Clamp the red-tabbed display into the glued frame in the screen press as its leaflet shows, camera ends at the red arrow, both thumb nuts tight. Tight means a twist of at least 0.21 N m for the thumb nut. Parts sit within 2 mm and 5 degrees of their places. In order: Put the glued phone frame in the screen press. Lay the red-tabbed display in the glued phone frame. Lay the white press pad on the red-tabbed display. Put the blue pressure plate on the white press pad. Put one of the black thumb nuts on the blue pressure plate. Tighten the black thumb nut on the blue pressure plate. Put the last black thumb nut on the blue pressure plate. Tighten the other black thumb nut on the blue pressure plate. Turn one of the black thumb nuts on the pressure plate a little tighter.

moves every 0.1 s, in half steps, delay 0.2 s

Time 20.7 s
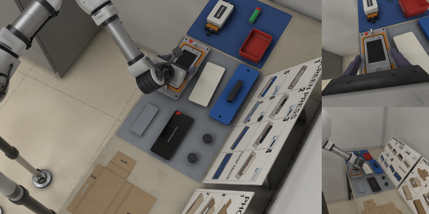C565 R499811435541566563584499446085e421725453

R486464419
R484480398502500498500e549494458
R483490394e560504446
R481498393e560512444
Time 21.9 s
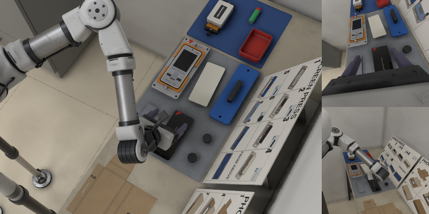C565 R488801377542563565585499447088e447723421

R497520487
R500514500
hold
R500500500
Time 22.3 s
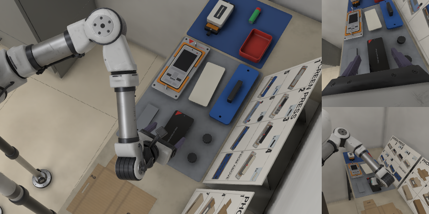C565 R487806370541563565585500447088e452724410

hold
hold
R503504503
R505510507
R509520514
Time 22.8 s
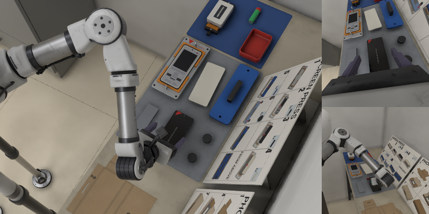C565 R487806370541563565585500447088e452724410

R512528519
R509536516
R506536512500500498500
R503528505
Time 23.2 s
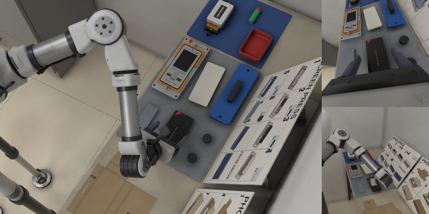C565 R489811373541563565585500447088e452726411

R502518500
hold
R500502500
R500500500500500500474
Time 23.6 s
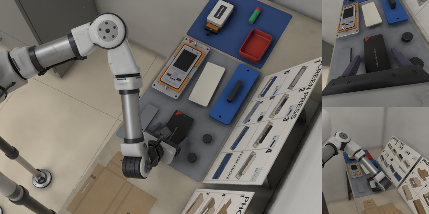C565 R490816374542563565585499447088e452730411

hold
hold
hold
hold
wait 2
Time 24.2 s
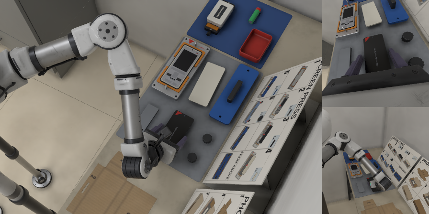C565 R490816374542563565585499447069e452730411

R500500500500500500491
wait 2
R500490500
R500478500
R499456504
R501442513
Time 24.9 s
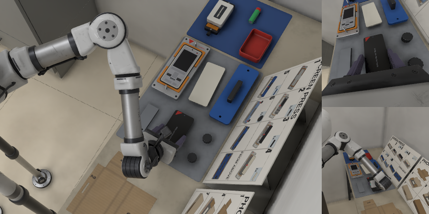C565 R490815374542563565585499447068e452729411

R506444545
R511456578
R514474600
R514488608
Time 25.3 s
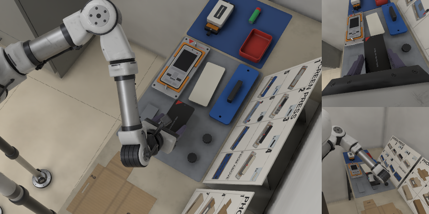C565 R491803383542563565585499447068e446719420

R514496610e447498580
R512500607e442502581
R514502608e442512575
R514502608e438518574
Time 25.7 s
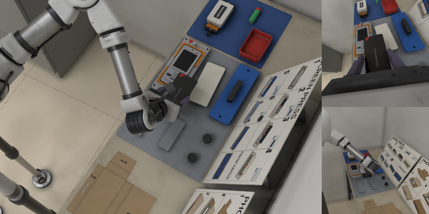C565 R494801404542563565585499447068e438716433

R515508606
R512516601
R510532574500502500500
R505544542
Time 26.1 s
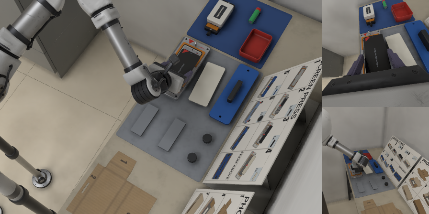C565 R498803429542563566585499447068e423719450

R502540519
R501528506
R500514498
R500504498
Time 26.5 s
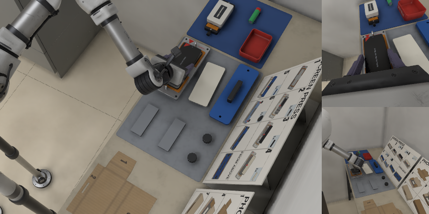C565 R498810435542563565584499446068e421723452

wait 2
R500502500
R500504500
R500506500
R500508500
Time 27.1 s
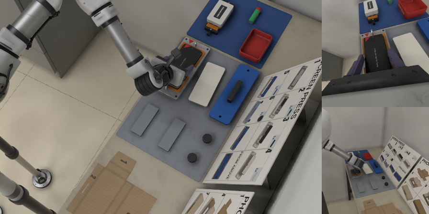C565 R498812435542563565584499446068e422725452

R500506500
R500504500
R500502500
hold
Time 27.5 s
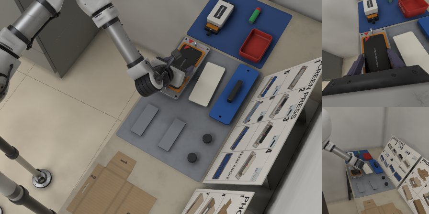C565 R498813435542563565584499446068e422726452

hold
R500500500500500500514
R500500500500500500513
hold
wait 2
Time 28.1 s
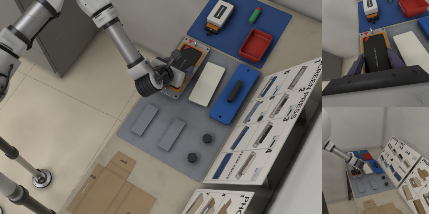C565 R498813435542563565584499446073e422726452

hold
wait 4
R500490500
R500478498
R503458495500498500500
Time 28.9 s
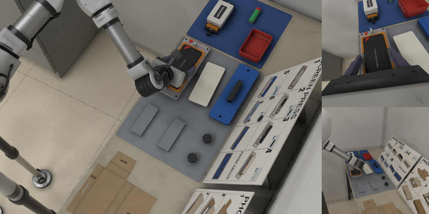C565 R498813435542563565584499446081e422726452

R511444488500496500496e503466486
R528452469502496498500e525476473
R544470451502494498500e546498461
R544486453e548512460
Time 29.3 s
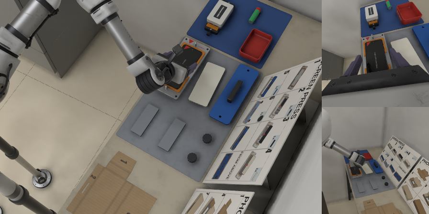C565 R501803432541562566585499448078e423720450

R535494463502496500500e539512466
R531498464502496498500e536514467
R537502457500496498500e542518460
R541510454500494498500
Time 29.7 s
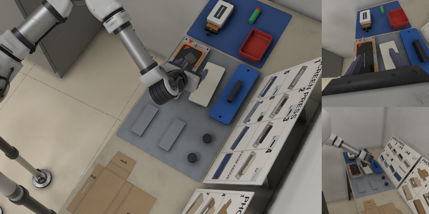C565 R509801424539562568587500451077e431722444

R538518458502494500500
R525522473
R508520492
R500514500500500498500
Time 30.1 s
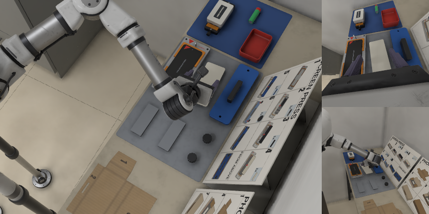C565 R517804414536561571589500454077e441728433

hold
hold
hold
R501504504
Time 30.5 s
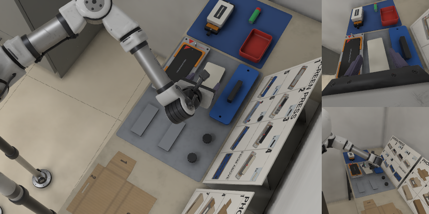C565 R517806414537561571589500454077e441729433

R504508509
R507518514
R510528519
R509536516
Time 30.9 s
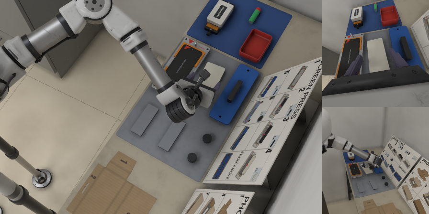C565 R518808416537561571589500454077e441730433

R506536512
R503528505
R502516502
R500506500
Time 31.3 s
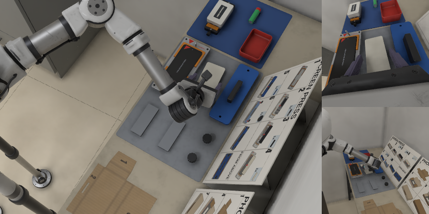C565 R519815418536561571589500454077e442734433

hold
hold
R500500500500500500483
hold
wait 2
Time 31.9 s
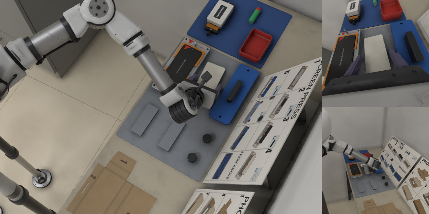C565 R519816418537561571589500454077e442735433

hold
hold
R500500500500500500492
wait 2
R500492500
R500482500
R500462500
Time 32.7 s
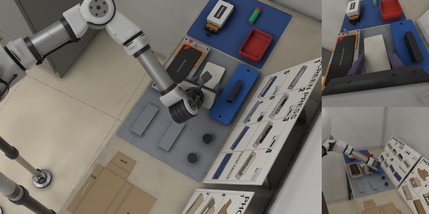C565 R519816418537561571589500454065e442735433

R497446503
R478444517500502500500
R460450530500506500500
R455468537500506500500e456456539
